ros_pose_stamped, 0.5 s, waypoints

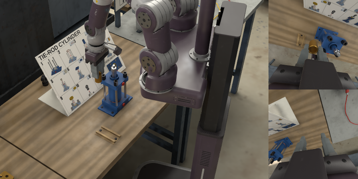R 296 -381 287, -1 1 -100, -48 -87 0, 46. L 334 74 248, 1 0 -100, -21 -98 -1, 28. Base. Camera -177 1251 1321, 21 -71 -67, -96 -29 0
right_pose: {position: {x: 0.2958, y: -0.3815, z: 0.2872}, orientation: {x: -0.968, y: 0.250, z: 0.004, w: 0.002}}
right_gripper: {position: 0.0464}
left_pose: {position: {x: 0.3340, y: 0.0739, z: 0.2482}, orientation: {x: -0.994, y: 0.107, z: -0.006, w: 0.003}}
left_gripper: {position: 0.0284}
base: {forward: 0.0000, left: 0.0000, turn_left: 0.000}

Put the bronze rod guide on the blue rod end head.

right_pose: {position: {x: 0.2953, y: -0.3818, z: 0.2873}, orientation: {x: -0.968, y: 0.250, z: 0.004, w: 0.002}}
left_pose: {position: {x: 0.3004, y: -0.0140, z: 0.2851}, orientation: {x: -0.988, y: 0.155, z: -0.001, w: -0.004}}
left_gripper: {position: 0.0184}
base: {forward: 0.0001, left: 0.0000, turn_left: 0.000}
